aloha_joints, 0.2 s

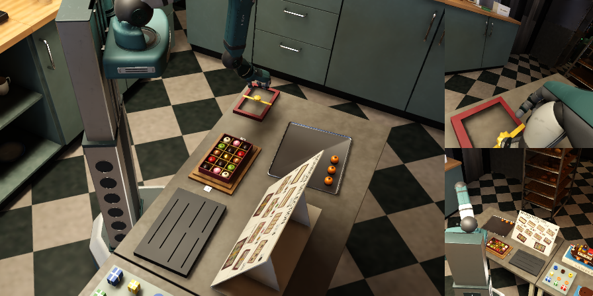R joints -20 68 118 -47 31, 487 190 86, 2 33 -94, 100 -7 -1, 23, tips 15 21 124, 15 74 125, 6 44 75. Torso joints 860. Base. Camera 228 -1265 1231, 6 70 -71, 100 -6 2
[-0.354, 1.190, 2.055, -0.815, 0.536, 0.24, 0.015, 0.021, 0.124, 0.015, 0.074, 0.125, 0.006, 0.044, 0.075, 0.860, 0.000, 0.000, 0.000]

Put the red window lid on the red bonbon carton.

[-0.360, 1.195, 2.054, -0.831, 0.544, 0.25, 0.015, 0.020, 0.124, 0.015, 0.074, 0.125, 0.006, 0.044, 0.074, 0.860, 0.000, 0.000, 0.000]
